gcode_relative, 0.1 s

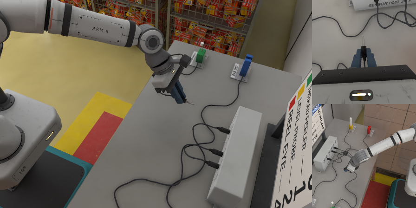R 631 316 92, 50 -1 -87, -4 -100 -1, 13. Base. Camera 755 -172 709, -24 56 -80, 92 40 0

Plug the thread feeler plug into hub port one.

G91 G1 X19.8 Y-2.5 Z-0.9 A0.0 B0.0 C0.3 S0.0
